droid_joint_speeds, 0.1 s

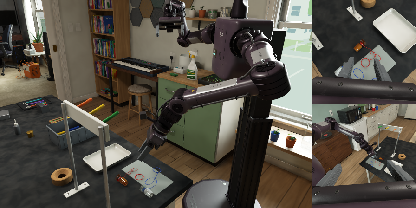R joints 56 62 -14 133 -66 34 -86, 364 -66 1333, 9 89 -44, 99 -12 -4, 110. L joints 55 76 -82 109 -34 -30 -79, 518 348 921, 55 2 -83, -6 -100 -6, 48. Torso joints 817. Camera 518 1134 1467, -7 -92 -39, -100 7 0

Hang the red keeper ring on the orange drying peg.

[0.00, 0.00, 0.01, 0.01, 0.00, 0.00, 0.01, 0.00, -0.36, -0.30, -0.15, -0.31, 0.77, -0.22, 0.17, 0.56, 0.001]
